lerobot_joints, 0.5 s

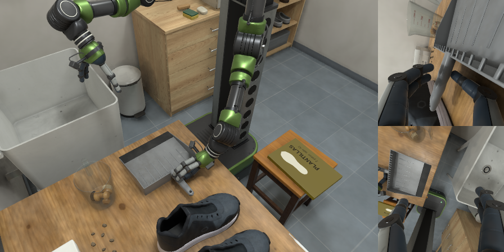R joints -21 44 59 41 -104 93, 639 69 321, 0 0 -100, 46 -89 0, 126, tips 0 -75 146, 12 74 147, -12 74 147. L joints 36 2 61 36 -46 -56, 547 398 52, 95 -6 -30, -30 -14 -94, 34, tips 0 27 144, 12 -22 145, -12 -26 146. Torso joints 766. Camera 840 868 918, -40 -55 -73, -81 59 0
{"right_j1.pos": -21.0, "right_j2.pos": 44.0, "right_j3.pos": 59.0, "right_j4.pos": 41.1, "right_j5.pos": -103.8, "right_j6.pos": 93.5, "right_grip.pos": 100, "right_thumb_x.pos": 0.0, "right_thumb_y.pos": -74.8, "right_thumb_z.pos": 145.6, "right_index_x.pos": 11.5, "right_index_y.pos": 73.6, "right_index_z.pos": 146.7, "right_middle_x.pos": -11.5, "right_middle_y.pos": 73.6, "right_middle_z.pos": 146.7, "left_j1.pos": 36.0, "left_j2.pos": 2.0, "left_j3.pos": 61.0, "left_j4.pos": 36.0, "left_j5.pos": -45.8, "left_j6.pos": -56.1, "left_grip.pos": 27, "left_thumb_x.pos": 0.0, "left_thumb_y.pos": 27.1, "left_thumb_z.pos": 144.4, "left_index_x.pos": 11.5, "left_index_y.pos": -21.9, "left_index_z.pos": 145.0, "left_middle_x.pos": -11.5, "left_middle_y.pos": -26.2, "left_middle_z.pos": 145.5, "t1.pos": 766.4}

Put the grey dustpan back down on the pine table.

{"right_j1.pos": -21.0, "right_j2.pos": 43.9, "right_j3.pos": 59.3, "right_j4.pos": 41.1, "right_j5.pos": -103.8, "right_j6.pos": 93.5, "right_grip.pos": 100, "right_thumb_x.pos": 0.0, "right_thumb_y.pos": -74.8, "right_thumb_z.pos": 145.6, "right_index_x.pos": 11.5, "right_index_y.pos": 73.6, "right_index_z.pos": 146.8, "right_middle_x.pos": -11.5, "right_middle_y.pos": 73.6, "right_middle_z.pos": 146.8, "left_j1.pos": 42.0, "left_j2.pos": -6.3, "left_j3.pos": 78.8, "left_j4.pos": 27.6, "left_j5.pos": -61.0, "left_j6.pos": -51.0, "left_grip.pos": 35, "left_thumb_x.pos": 0.0, "left_thumb_y.pos": 31.1, "left_thumb_z.pos": 145.7, "left_index_x.pos": 11.5, "left_index_y.pos": -29.8, "left_index_z.pos": 146.7, "left_middle_x.pos": -11.5, "left_middle_y.pos": -29.5, "left_middle_z.pos": 145.9, "t1.pos": 766.4}
